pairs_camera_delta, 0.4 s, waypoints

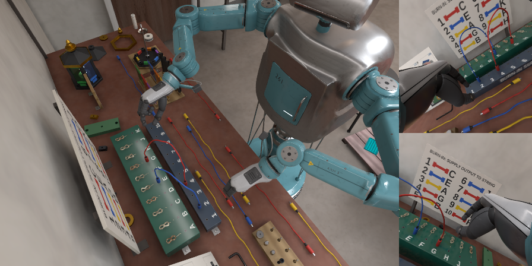R -163 -36 828, -24 87 42, -78 9 -62, 9, tips 15 29 124, 15 64 126, 7 43 74. L 102 171 785, -23 48 84, 82 -37 44, 10, tips 15 -29 124, 15 -65 125, 7 -43 74. Base. Camera 890, -2 -56 -83

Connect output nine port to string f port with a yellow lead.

R: position x=+25 y=-40 z=+48 rotation rx=+23.6 ry=+2.2 rz=+8.8 grip=+1 thumb thumb_x=+0 thumb_y=+0 thumb_z=+0 index index_x=+0 index_y=+0 index_z=-1 middle middle_x=+0 middle_y=+0 middle_z=+0 | L: position x=+13 y=-7 z=+7 rotation rx=-16.5 ry=+11.6 rz=-9.0 thumb thumb_x=+0 thumb_y=-1 thumb_z=+0 index index_x=+0 index_y=+0 index_z=+0 middle middle_x=+0 middle_y=+0 middle_z=+0 | base forward=+0 left=+0 turn_left=+0.0
